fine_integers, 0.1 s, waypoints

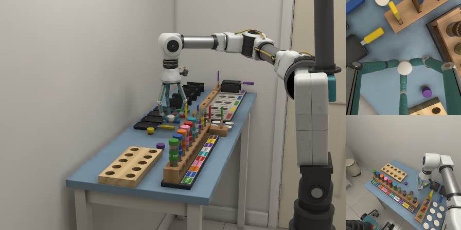R 555 -327 938, 1 -2 -100, -48 88 -2, 24, tips 0 -16 197, 17 11 199, -16 10 199. Base. Camera 96 1334 1467, 25 -92 -29, -97 -26 0
55522,-32745,93781,-7720,30394,-344,2399,0,-1623,19716,1678,1094,19883,-1629,963,19892,0,0,0

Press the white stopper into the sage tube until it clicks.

51781,-28873,99892,-7811,30427,-6,4988,0,2059,18050,-3174,-1859,16947,3252,-1877,16906,4,-24,-2
